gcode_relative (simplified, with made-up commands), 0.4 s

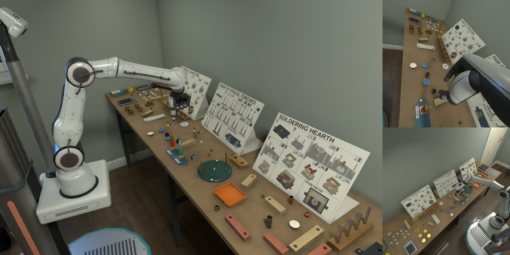R 589 218 196, -13 6 -99, 43 90 -1, 18, tips 22 38 177, 22 95 179, 9 62 105, -14 57 93, -31 55 85. Base. Camera 299 -1078 827, 25 84 -48, 95 -31 -7

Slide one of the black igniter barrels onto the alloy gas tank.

G91 G1 X12.3 Y18.1 Z-68.6 A-0.3 B-1.0 C0.2 S18.1
